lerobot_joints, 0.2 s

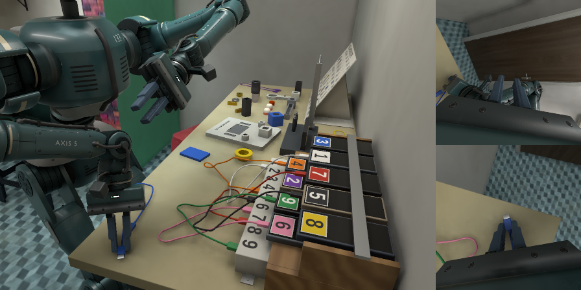R joints 93 45 -119 125 57 -83 133, 395 -227 15, 29 -29 -91, -71 -70 0, 15. L joints 115 22 -111 112 9 -5 -12, 416 -148 291, 20 -93 -30, -31 -35 88, 20. Torso joints 349. Base. Camera 838 -540 503, -49 75 -45, 84 55 1
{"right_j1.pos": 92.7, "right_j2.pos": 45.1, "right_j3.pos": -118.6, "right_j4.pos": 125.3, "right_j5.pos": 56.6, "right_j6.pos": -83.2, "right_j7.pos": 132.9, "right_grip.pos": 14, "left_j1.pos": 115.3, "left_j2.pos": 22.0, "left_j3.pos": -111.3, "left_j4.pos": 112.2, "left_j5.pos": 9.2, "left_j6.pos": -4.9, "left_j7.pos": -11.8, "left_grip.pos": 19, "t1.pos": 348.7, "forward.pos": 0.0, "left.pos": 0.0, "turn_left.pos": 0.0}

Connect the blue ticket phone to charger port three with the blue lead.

{"right_j1.pos": 92.7, "right_j2.pos": 45.1, "right_j3.pos": -118.6, "right_j4.pos": 125.2, "right_j5.pos": 56.6, "right_j6.pos": -83.2, "right_j7.pos": 132.9, "right_grip.pos": 0, "left_j1.pos": 115.3, "left_j2.pos": 22.7, "left_j3.pos": -111.4, "left_j4.pos": 113.6, "left_j5.pos": 24.8, "left_j6.pos": -14.5, "left_j7.pos": 0.2, "left_grip.pos": 19, "t1.pos": 349.2, "forward.pos": 0.0, "left.pos": 0.0, "turn_left.pos": 0.0}
